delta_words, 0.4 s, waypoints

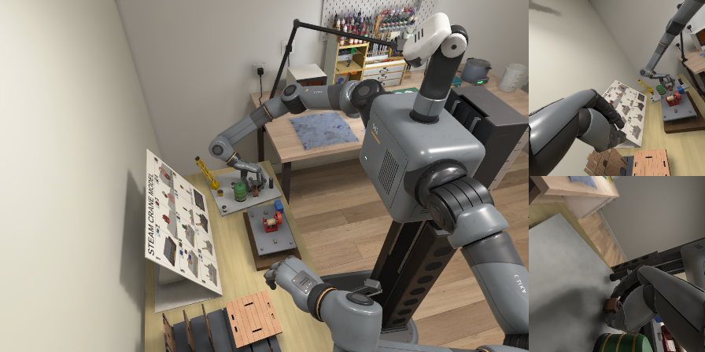R -53 917 929, 15 89 -42, 99 -11 12, 22, tips 17 26 124, 25 63 124, 6 65 124, -13 40 66. L 40 652 365, -25 91 33, 63 41 -66, 4, tips 17 -36 124, 24 -57 124, 6 -56 125, -13 -57 121. Base. Camera 948, -1 68 74, 100 1 0

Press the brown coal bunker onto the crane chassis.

R up 12 cw 1 close 18t502515496i500493498m500494498r500500498 L right 0 open 1t500501500i500499500m500499500r499499500 B500500500
